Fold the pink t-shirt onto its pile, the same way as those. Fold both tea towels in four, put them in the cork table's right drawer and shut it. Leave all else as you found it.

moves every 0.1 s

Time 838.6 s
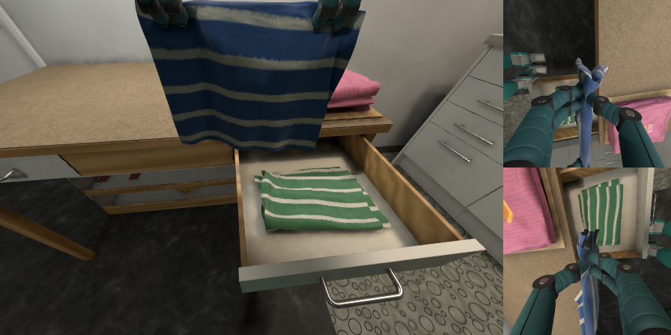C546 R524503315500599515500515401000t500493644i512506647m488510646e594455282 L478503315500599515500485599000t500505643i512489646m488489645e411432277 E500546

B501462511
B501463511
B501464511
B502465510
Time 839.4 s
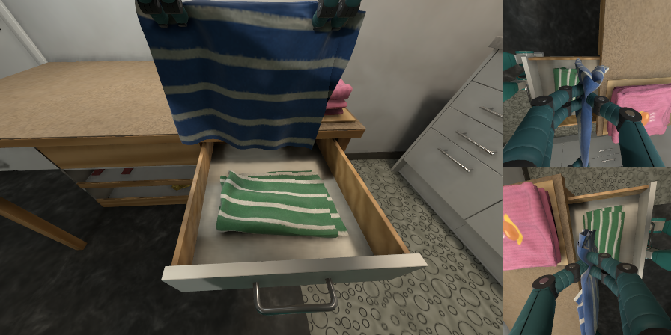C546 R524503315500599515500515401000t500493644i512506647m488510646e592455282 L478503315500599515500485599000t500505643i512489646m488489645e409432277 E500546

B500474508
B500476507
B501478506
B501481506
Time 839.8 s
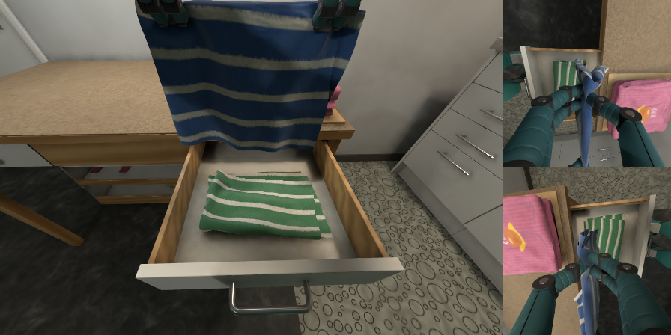C546 R523503315500599515500515401000t500493644i512506647m488510646e592455282 L478503315500599515500485599000t500505643i512489646m488489645e410432277 E500546

B501483505
B500486504
B500489503
B500492502
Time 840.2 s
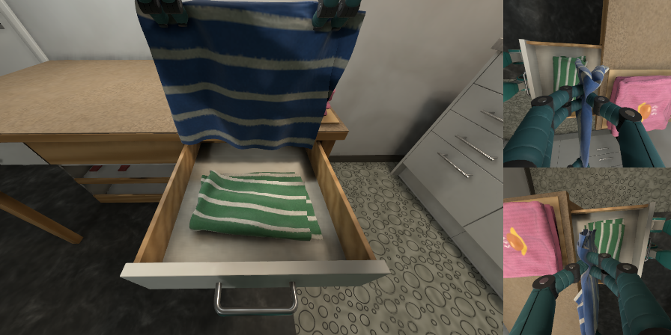C546 R523503315500599515500515401000t500493644i512506647m488510646e593455282 L478503315500599515500485599000t500505643i512489646m488489645e410432277 E500546

B500495501
hold
hold
L499500500
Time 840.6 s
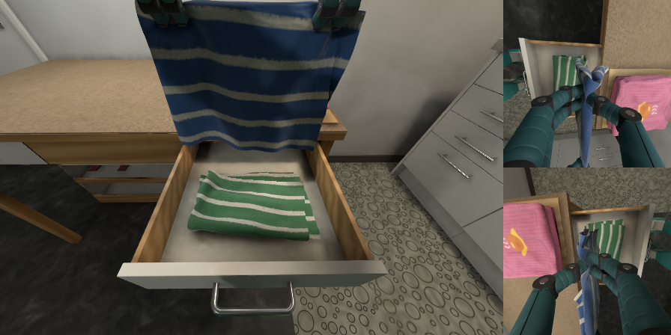C546 R524503315500599515500515401000t500493644i512506647m488510646e594455282 L478503315500599515500485599000t500505643i512489646m488489645e411432277 E500546

hold
hold
hold
hold
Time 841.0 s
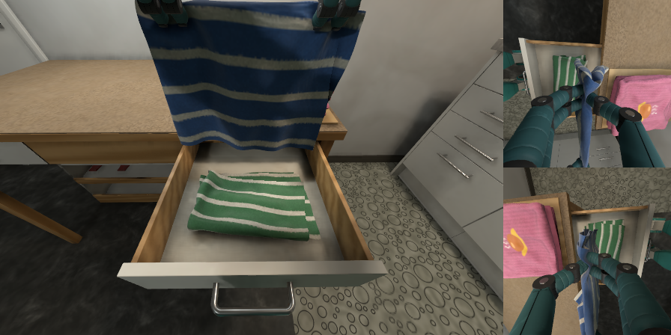C546 R524503315500599515500515401000t500493644i512506647m488510646e594455282 L478503315500599515500485599000t500505643i512489646m488489645e411432277 E500546

hold
hold
hold
hold
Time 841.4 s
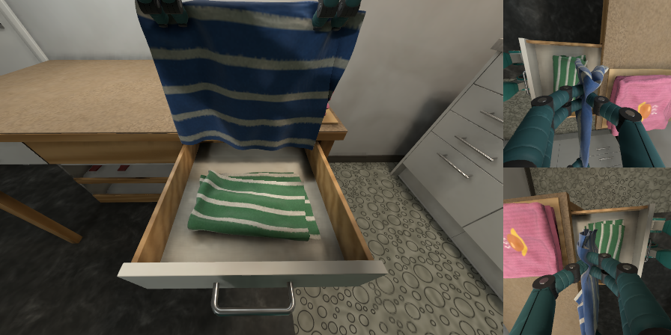C546 R524503315500599515500515401000t500493644i512506647m488510646e594455282 L478503315500599515500485599000t500505643i512489646m488489645e411432277 E500546

hold
hold
hold
hold
R501506500 L501506500
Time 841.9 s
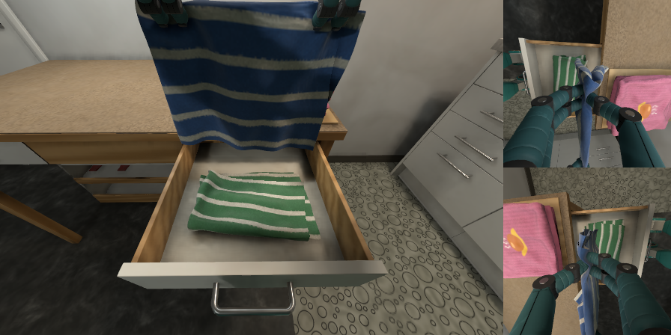C546 R524503315500599515500515401000t500493644i512506647m488510646e594455282 L478503315500599515500485599000t500505643i512489646m488489645e411432277 E500546

R502512500 L501512500500499500500
R501515500 L501515500
R500515500 L501515500
R500516500 L500516500
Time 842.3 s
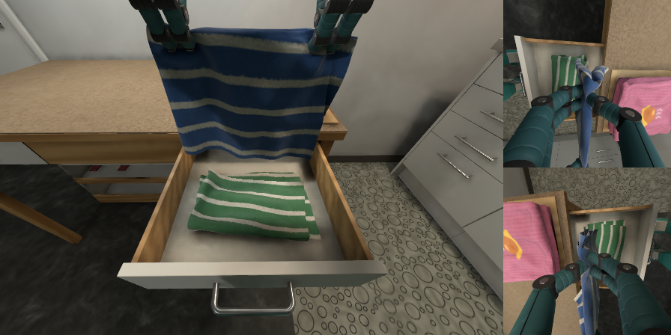C546 R524509315500599515500515401000t500493644i512506647m488510646e594458282 L478509315499599515499485599000t500505643i512490646m488489645e412435278 E500546

R500516501501499500500 L500517500501500500500
R500517501 L500517501
R500518501501500500500 L500517501501500500500
R500518501 L500517502
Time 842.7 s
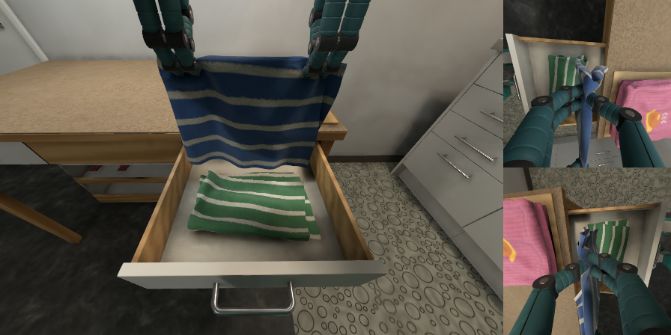C546 R524517315500599516501516401000t500493644i512506647m488510646e594463282 L478517315499599516499484599000t500505643i512490646m488489645e412438280 E500546

R500518502501500500500 L500518502501500500500
R500518505502500500500 L500518504502500500500
R501518508502500500500 L499517507
R500517510502500500500 L499516509502500500500
